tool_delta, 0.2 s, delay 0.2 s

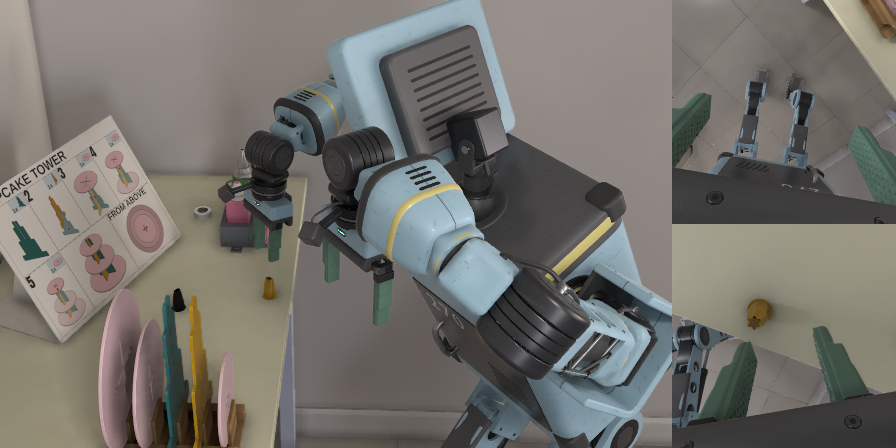R -132 1002 1591, -6 100 -4, -55 0 83, 46. L 30 751 1077, 0 100 0, -54 0 84, 110. Base. Camera 1096, 0 51 86, 100 0 0

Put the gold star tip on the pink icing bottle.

R511469519500492502500 L500500500
